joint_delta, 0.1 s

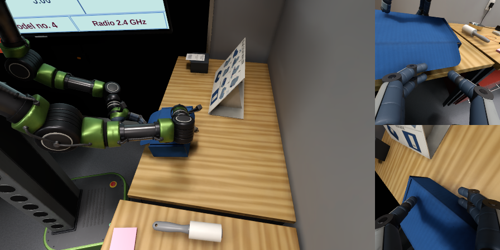R joints -4 24 57 71 -81 55, 650 -13 94, 33 51 -79, 33 -85 -41, 80, tips 0 -49 145, 12 48 147, -12 48 146. L joints -6 -15 84 80 -73 1, 433 7 45, 69 -61 -40, -64 -77 7, 40, tips 0 29 145, 12 -28 146, -12 -28 147. Torso joints 780. Base. Camera 533 -634 750, 12 67 -73, 98 -18 0

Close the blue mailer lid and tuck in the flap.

R500500501499500501499t500500500i500500500m500500500 L502530403574508322502t500500500i500500500m500499500 B500500500
